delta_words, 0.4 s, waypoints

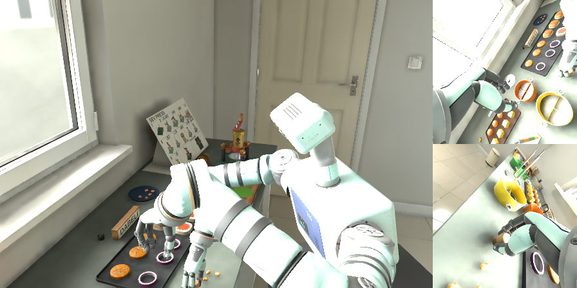R -51 711 757, 0 100 1, -51 1 -86, 17, tips 13 23 105, 18 52 106, 4 52 105. L -109 441 571, 0 100 1, 82 1 -57, 29, tips 13 -18 105, 18 -60 106, 3 -61 105. Base. Camera 1531, 0 36 93, 100 -1 0

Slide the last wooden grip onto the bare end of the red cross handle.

R right 0 tipaway 0 close 17t501512497i499491497m500497500 L right 0 tipaway 0 open 1t500500500i500500500m500500500 B500500500
